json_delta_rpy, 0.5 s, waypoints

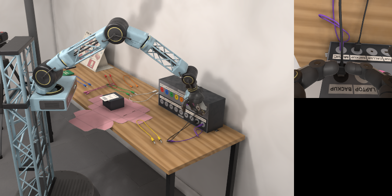R 937 -45 143, 26 23 -94, -60 80 3, 10, tips 0 -20 159, 30 95 176, 0 14 161, -30 94 177. Base. Camera 611 -1929 1112, 1 91 -42, 100 -1 0

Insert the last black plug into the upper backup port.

{"arm": {"position": {"x": 9.1, "y": 6.0, "z": -2.0}, "rotation": {"roll": 0.0, "pitch": -0.1, "yaw": 0.0}, "grip": 0.00, "thumb": {"thumb_x": 0.0, "thumb_y": 12.0, "thumb_z": -7.0}, "index": {"index_x": 0.0, "index_y": 0.1, "index_z": -0.1}, "middle": {"middle_x": 0.0, "middle_y": -17.0, "middle_z": -10.0}, "ring": {"ring_x": 0.0, "ring_y": 0.1, "ring_z": -0.4}}, "base": {"forward": -0.1, "left": 0.0, "turn_left": 0.0}}
